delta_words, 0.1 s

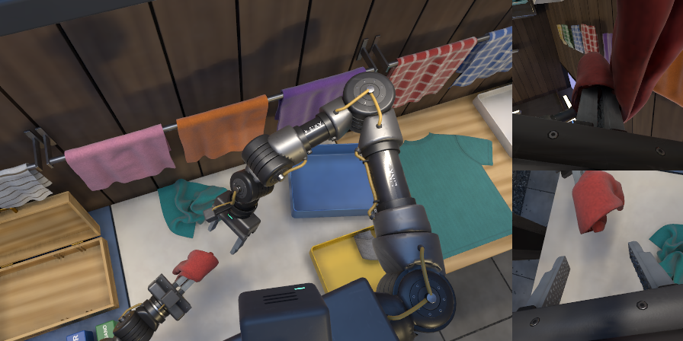R -77 940 244, -35 87 -35, -70 0 71, 72. L -145 1004 177, 71 0 71, -66 -35 66, 4. Camera 1284, 0 91 42, 100 0 0

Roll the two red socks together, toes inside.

R left 16 down 6 near 13 tipaway 4 ccw 1 tipright 4 open 12 L left 1 tipaway 0 close 4
